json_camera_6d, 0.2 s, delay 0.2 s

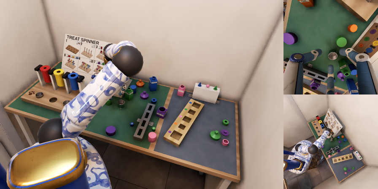R -151 -5 1108, -6 75 66, 31 -61 73, 54, tips 0 -35 146, 30 17 147, -30 17 147. Base. Camera 838, 5 -75 -66
{"arm": {"position": [-0.151, -0.005, 1.108], "rotation": [-0.949, -0.246, 0.198, 0.310, -0.613, 0.726], "gripper": 0.054, "thumb": [0.000, -0.035, 0.146], "index": [0.030, 0.017, 0.147], "middle": [-0.030, 0.017, 0.147]}, "base": [0.000, 0.000, 0.000]}

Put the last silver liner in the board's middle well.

{"arm": {"position": [-0.111, -0.002, 1.141], "rotation": [-0.952, -0.235, 0.196, 0.303, -0.623, 0.721], "gripper": 0.054, "thumb": [0.000, -0.035, 0.146], "index": [0.030, 0.018, 0.147], "middle": [-0.030, 0.017, 0.147]}, "base": [0.000, 0.000, 0.000]}
